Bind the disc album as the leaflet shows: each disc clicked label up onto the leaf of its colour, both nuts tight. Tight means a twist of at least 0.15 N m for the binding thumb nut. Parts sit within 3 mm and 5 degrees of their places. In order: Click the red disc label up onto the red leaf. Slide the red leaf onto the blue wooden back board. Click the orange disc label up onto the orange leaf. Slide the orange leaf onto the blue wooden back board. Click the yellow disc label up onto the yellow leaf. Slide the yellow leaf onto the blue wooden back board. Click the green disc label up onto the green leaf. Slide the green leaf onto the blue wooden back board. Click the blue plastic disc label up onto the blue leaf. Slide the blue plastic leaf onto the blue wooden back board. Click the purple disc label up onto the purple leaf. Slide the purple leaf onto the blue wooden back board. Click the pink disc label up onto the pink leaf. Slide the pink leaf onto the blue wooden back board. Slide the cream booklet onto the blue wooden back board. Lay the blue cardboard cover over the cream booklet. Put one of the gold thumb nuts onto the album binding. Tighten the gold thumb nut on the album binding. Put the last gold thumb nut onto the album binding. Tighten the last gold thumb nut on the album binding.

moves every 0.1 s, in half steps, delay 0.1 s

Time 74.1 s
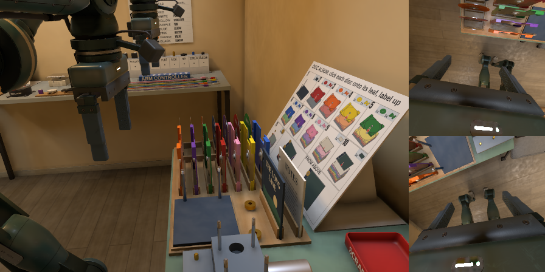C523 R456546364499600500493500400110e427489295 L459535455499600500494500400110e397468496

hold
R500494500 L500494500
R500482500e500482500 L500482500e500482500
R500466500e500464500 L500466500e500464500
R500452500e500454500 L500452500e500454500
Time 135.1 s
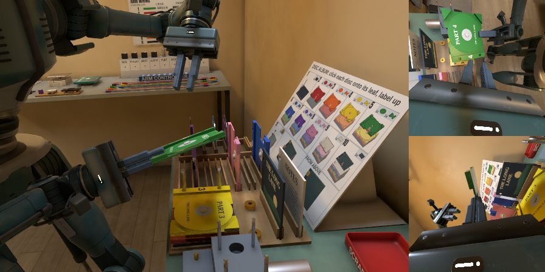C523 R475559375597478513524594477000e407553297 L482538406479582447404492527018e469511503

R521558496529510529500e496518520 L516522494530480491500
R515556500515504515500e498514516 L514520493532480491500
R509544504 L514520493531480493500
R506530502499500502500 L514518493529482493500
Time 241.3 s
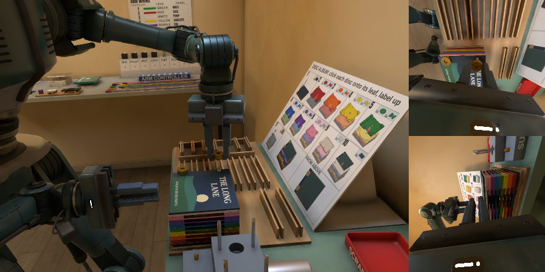C523 R470577371600500503501599488008e398559299 L499574398500600500597501478024e483522472

L500526500
L500518500
L500512500
hold
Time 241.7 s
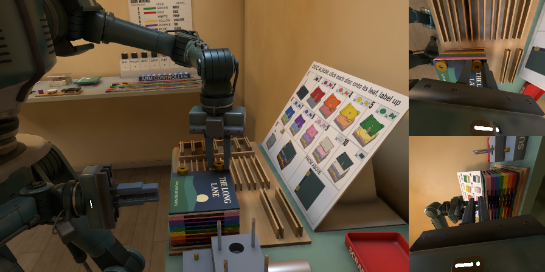C523 R470577371600500503501599488008e398559299 L499579398500600500597501478024e483524471

hold
L500502500500546500500
L500502500500592500500
L503500499500610500500e506480500
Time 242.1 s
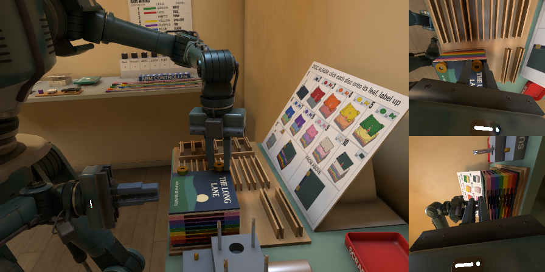C523 R470577371600500503501599488008e398559299 L499580398500600500594501465024e483524471

L503500499501612498500
L501500498499612497500
L501500498500610500500
L501500498500612500500e505484498
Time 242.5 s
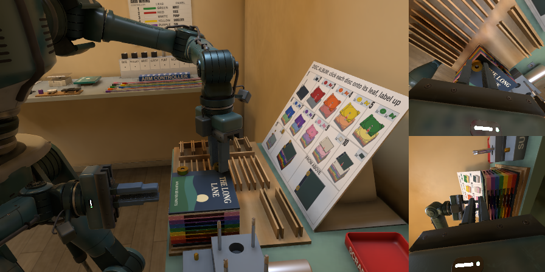C523 R470577371600500503501599488008e398559299 L499580398500600500539500408024e484521471

L502500496498612499500
L502500496500610500500
L502500496499612497500
L500500496498612499500e504484500
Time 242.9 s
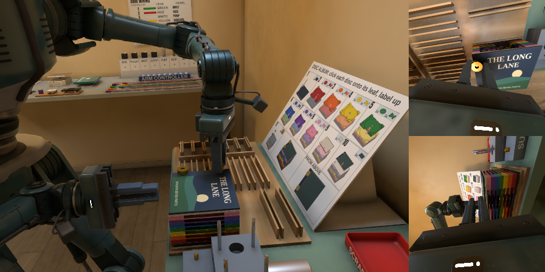C523 R470577371600500503501599488008e398559299 L499580398499600501459500409024e485518471

L500500496498612499500
L500500496500612500500
L500500496500612500500
L500500496498610499500e503486497
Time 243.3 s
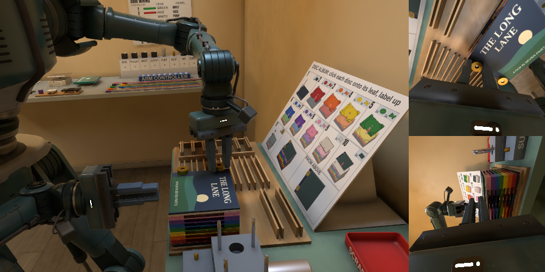C523 R470577371600500503501599488008e398559299 L499580398499600501405500470024e485515471

L499500497498610499500
L497500497498612499500
L497500497498612499500
L497500497498612499500e503488499
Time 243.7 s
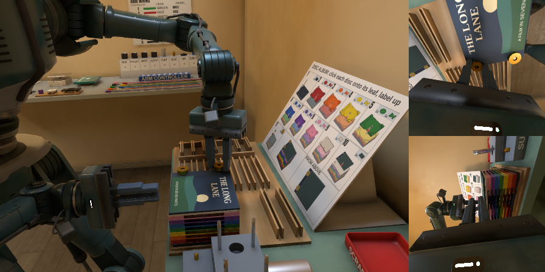C523 R470577371600500503501599488008e398559299 L499580398499600501413499549024e486513471

L497500497498612499500
L497500497498612499500
L499500497498612499500
L498500499498612499500e502486501
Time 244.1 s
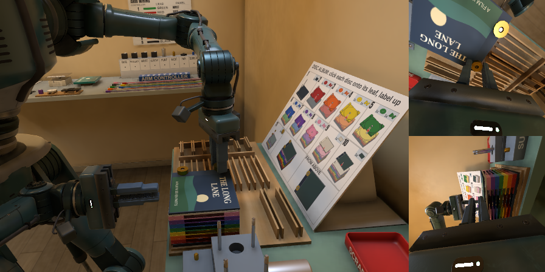C523 R470577371600500503501599488008e398559299 L499580398499600501477499597024e486511471

L498500499498612499500
L498500499500612500500
L498500499500612500500
L498500499500612500500
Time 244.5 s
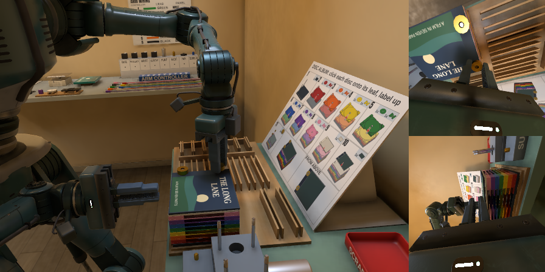C523 R470577371600500503501599488008e398559299 L499580398500600501548500588024e487509470

L498500499500596500515
L498500499500520500508e502494496
L500500500500436500500
L501500498500394500500
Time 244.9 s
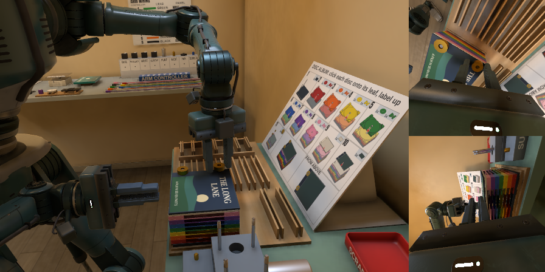C523 R470577371600500503501599488008e398559299 L498580398499600501591500541035e487508470

L500502500500384500500
L500500500500386500500e498506504
L500500500500388500500
L501500498500388500500
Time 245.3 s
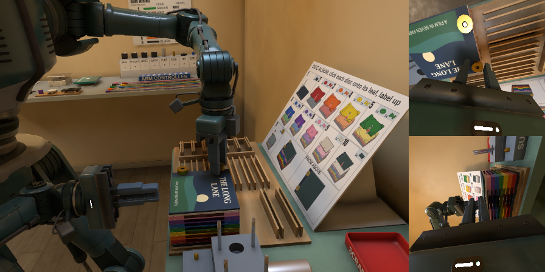C523 R470577371600500503501599488008e398559299 L498580398500600500533500595032e486510471

L501500498499386502500
L500500500499384502500e499504502
L500500500500386500500
L500500500500388500500
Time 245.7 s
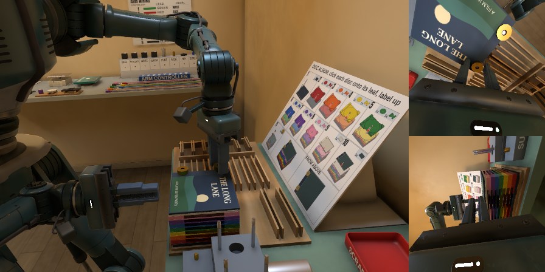C523 R470577371600500503501599488008e398559299 L499580398499600500451500587032e486512471

L500500500500386500500
L502500501500386500500
L500500500499386502500e498508499
L500500500499386502500
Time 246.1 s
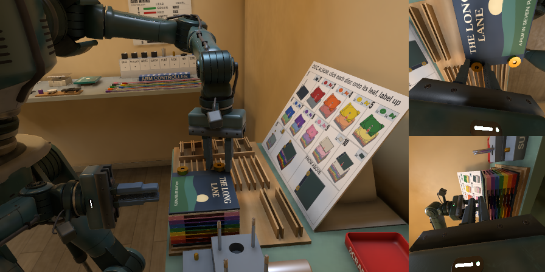C523 R470577371600500503501599488008e398559299 L499580398500600500405500532032e486514471

L502500501499386502500
L502502501500384500500
L502500501500384500500e498508499
L498500499499388502500
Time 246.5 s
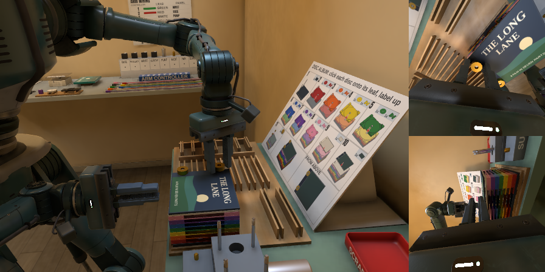C523 R470577371600500503501599488008e398559299 L499580398500600500420500441032e485517471

L500500500499386502500
L499500502500386500500
L500500500500386500500e497510501
L500500500500386500500
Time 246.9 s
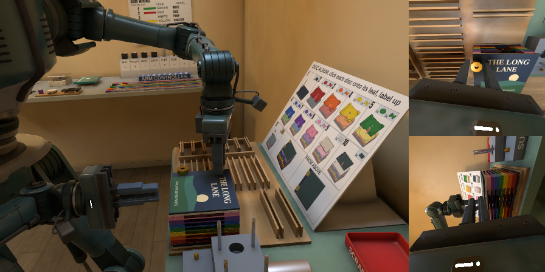C523 R470577371600500503501599488008e398559299 L499580398500600500490500400032e484519471

L500500500499386502500
L500500500499386502500
L500500500500386500500e496512500
L498502499500386500500
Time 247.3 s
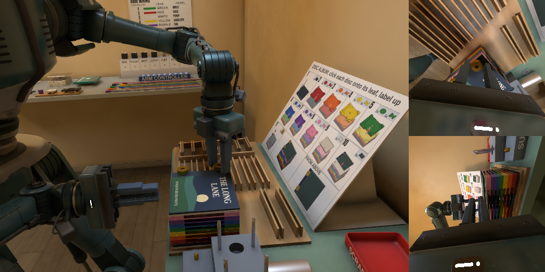C523 R470577371600500503501599488008e398559299 L499580398499600500560500420032e483523471

L500500500500394500500
L500500500500434500500
L500500500500476500500
hold
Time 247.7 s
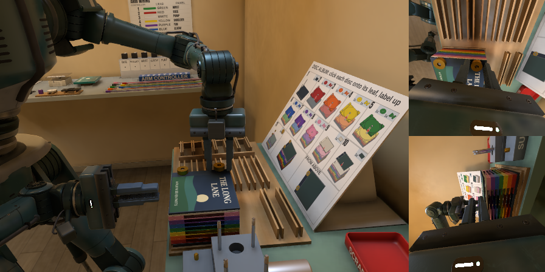C523 R470577371600500503501599488008e398559299 L499580398500600500599500489032e482525471

hold
L500500500500548500468e504488502
L500500500500594500500
L500500500500612500500
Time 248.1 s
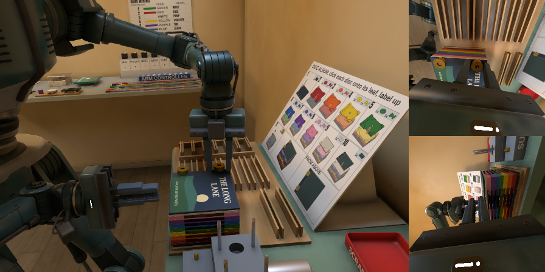C523 R470577371600500503501599488008e398559299 L499580398500600500597500477026e483525471

L500500500500614500500e506482500
L500500500501614498500
L502500501501614498500
L503500499500614500500
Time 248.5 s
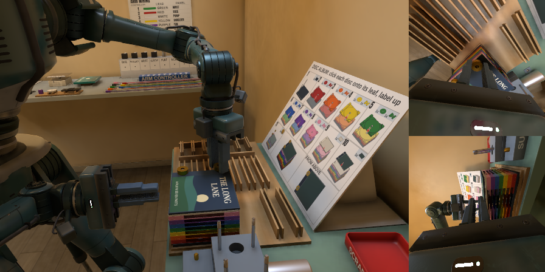C523 R470577371600500503501599488008e398559299 L498580398500600501548501412023e484521471

L501500498500614500500e504484500
L501500498500614500500
L501500498500614500500
L501500498498614499500e504484500
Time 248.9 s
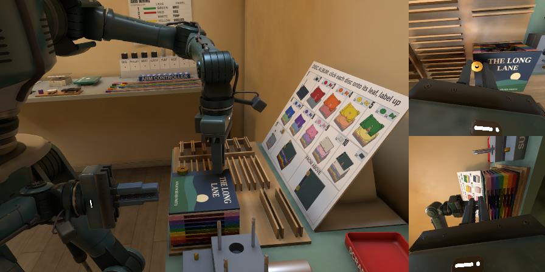C523 R470577371600500503501599488008e398559299 L499580398499600501467500406023e484518471

L501500498499614497500
L502500496499614497500
L502500496500614500500
L499500497500614500500
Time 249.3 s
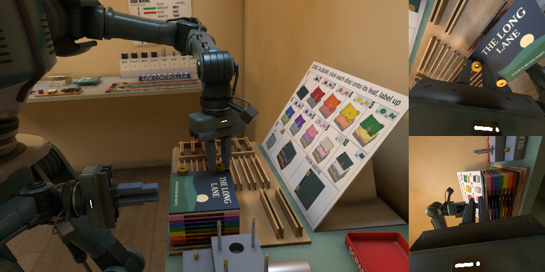C523 R470577371600500503501599488008e398559299 L499580398500600500407500462023e485515471

L501500498501614498500e503486497
L499500497501614498500
L499500497498614499500
L499500497498616499500
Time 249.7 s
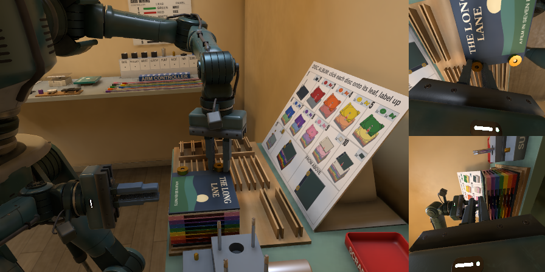C523 R470577371600500503501599488008e398559299 L499580398500600501410499544023e486513471

L501500498498614499500e503486499
L501500498498612499500
L501500498499612497500
L499500497499614497500
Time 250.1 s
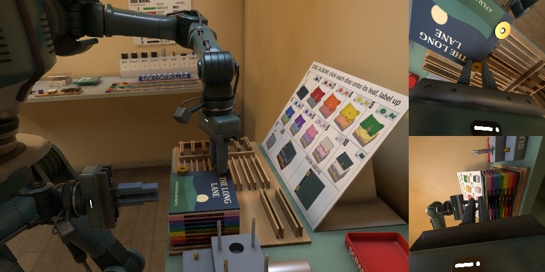C523 R470577371600500503501599488008e398559299 L499581398499600501474499597023e486511470

L499500497498614499500
L499500497500616500500e503486499
L499500497500614500500
L499500497500614500500
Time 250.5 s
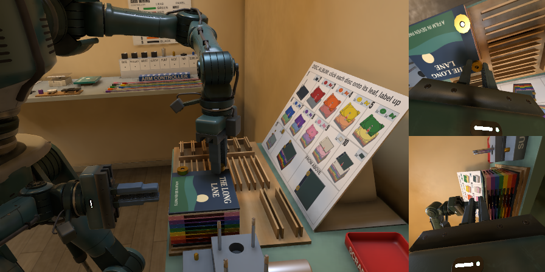C523 R470577371600500503501599488008e398559299 L499581398500600501555500584023e487509470

L499500497500600500514
L499500497500520500510
L501500498500436500500e500500500
L500500500500394500500
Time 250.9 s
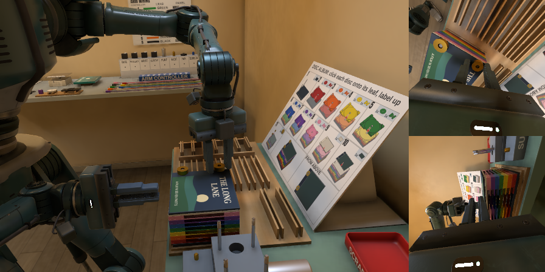C523 R470577371600500503501599488008e398559299 L499581398499600501591500541036e487508470

L500500500500386500500
L499500502500386500500
L501500503500386500500e498506504
L500500500500384500500
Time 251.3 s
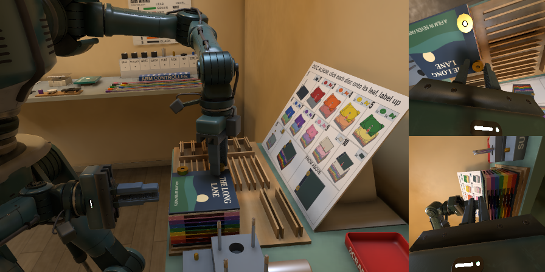C523 R470577371600500503501599488008e398559299 L499580398500600500534500594033e486510470

L501500498500386500500
L500500500499388502500
L499500502499386502500e498504504
L500500500500386500500
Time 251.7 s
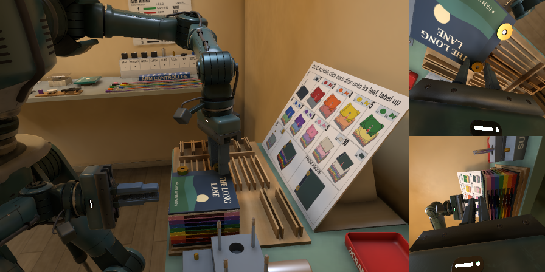C523 R470577371600500503501599488008e398559299 L499581398500600500452499588033e486512471

L500500500500386500500
L500500500500388500500
L500500500499386502500
L500500500499386502500e498508499
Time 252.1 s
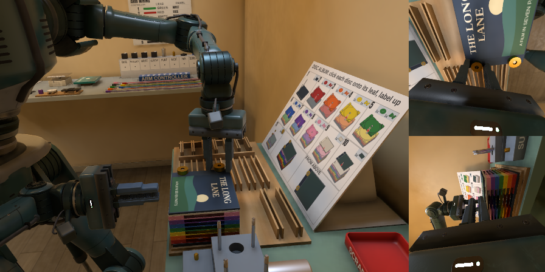C523 R470577371600500503501599488008e398559299 L499580398500600500405500532033e486514471

L502500501500386500500
L500500500500386500500
L498502499499386502500
L500500500499386502500e497508501
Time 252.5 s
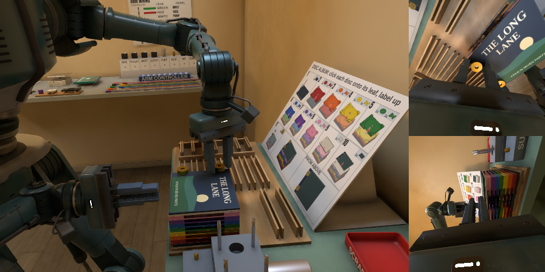C523 R470577371600500503501599488008e398559299 L499580398500600500419500441033e485516471

L500500500500386500500
L500500500500388500500
L499502502499386502500
L500500500499386502500e497510501
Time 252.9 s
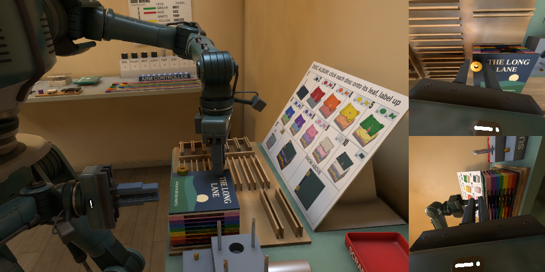C523 R470577371600500503501599488008e398559299 L499581398500600500491500400033e484519471

L500500500500388500500
L500500500500388500500
L500500500500388500500
L500500500500384500500e496512498
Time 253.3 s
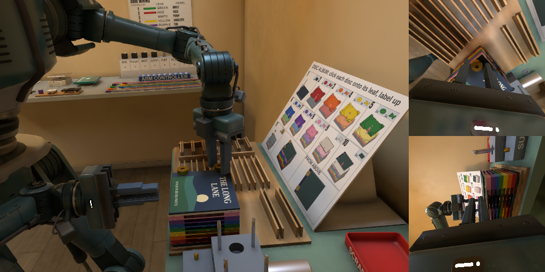C523 R470577371600500503501599488008e398559299 L499581398500600500560500420033e483522471

L500500500500392500500
L500500500500434500500
hold
hold
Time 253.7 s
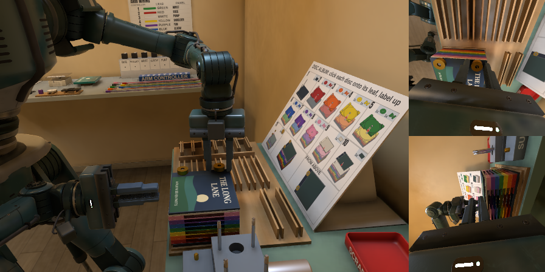C523 R470577371600500503501599488008e398559299 L499581398500600500599500486033e482525471

hold
L500500500500548500468
L500500500500594500500
L500500500500612500500e506480502
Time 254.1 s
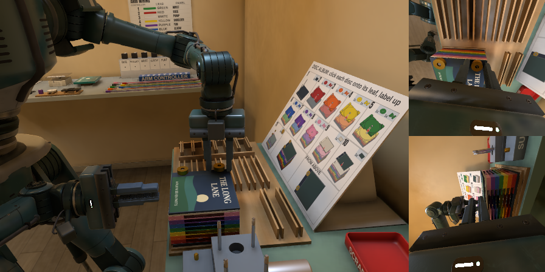C523 R470577371600500503501599488008e398559299 L499581398500600501597500477033e483524471

L500500500500614500500
L500500500500614500500
L500500500500614500500
L501500498500614500500e505486498
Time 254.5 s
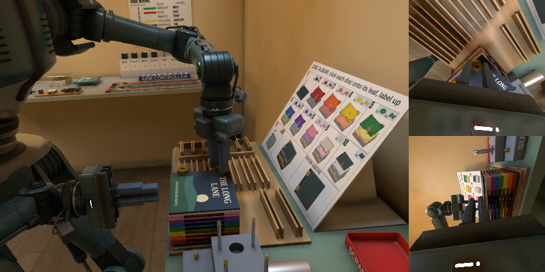C523 R470577371600500503501599488008e398559299 L499581398500600500549500413023e484521471

L501500498500616500500
L501500498501614498500
L501500498501614498500e504482500
L501500498500614500500
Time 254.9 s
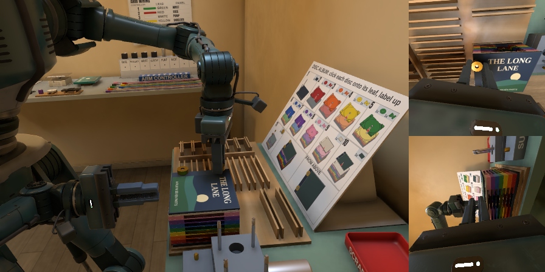C523 R470577371600500503501599488008e398559299 L499581398499600501467500406023e484519471

L501500498500614500500
L501500498498614499500
L499500497498616499500e504484502
L499500497500614500500
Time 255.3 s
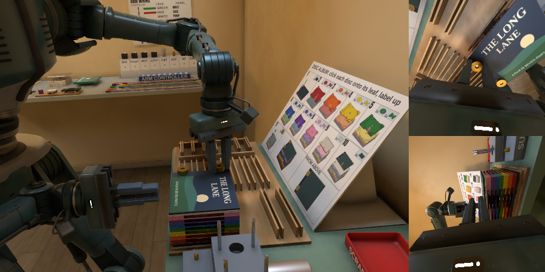C523 R470577371600500503501599488008e398559299 L499581398499600500407500463023e485516471

L499500497501616498500
L501500498501614498500
L501500498500614500500
L501500498498614499500e503486499
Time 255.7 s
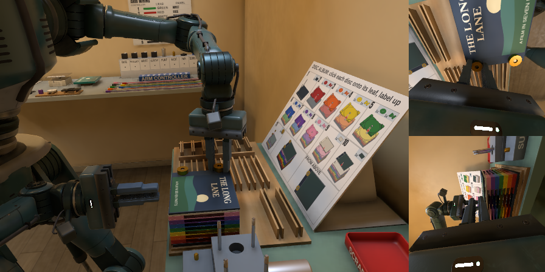C523 R470577371600500503501599488008e398559299 L499581398500600501411499545023e486513471

L501500498498614499500
L501500498498614499500
L501500498498614499500
L499500497499614497500
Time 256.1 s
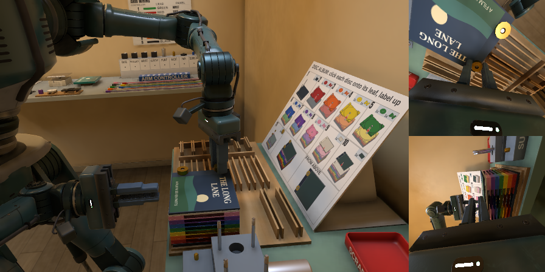C523 R470577371600500503501599488008e398559299 L499581398499600501474499597023e486511470

L499500497499614497500e502488501
L499500497498614499500
L499500497500614500500
L499500497500614500500
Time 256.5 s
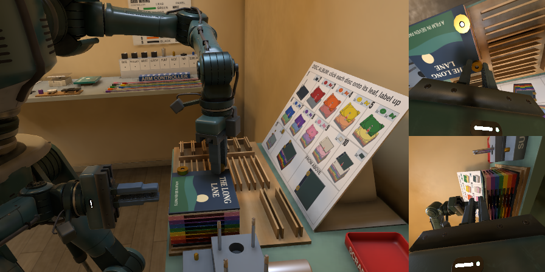C523 R470577371600500503501599488008e398559299 L499581398500600500555500583023e487509470

L499500497500598500514e502490494
L499500497500522500510
L499500497500436500500
L500500500500394500500
